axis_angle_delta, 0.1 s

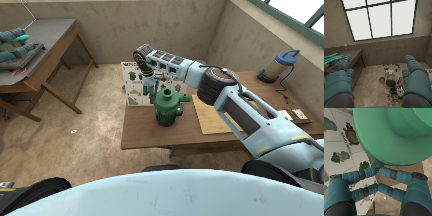R 530 18 196, -9 -9 -99, -93 35 5, 3, tips 19 -9 109, 19 10 109, -19 6 108, -19 -5 108. L 477 426 527, 100 4 -7, 3 -99 -14, 112, tips 19 66 131, 19 -66 131, -19 -66 131, -19 66 131. Base. Camera 123 -3 675, 53 -4 -84, -8 -100 0

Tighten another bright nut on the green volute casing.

right position: 0.8 -0.5 -0.1; rotation: -0.09 -0.09 -0.99 29.6; gripper: 0.0; thumb: 0.0 0.5 -0.2; index: 0.0 -0.8 -0.5; middle: 0.0 -0.5 -0.4; ring: 0.0 0.5 -0.4
left position: 0.0 0.0 0.0; index: 0.0 0.0 0.0; middle: 0.0 0.0 0.0
base: 0.0 0.0 0.0
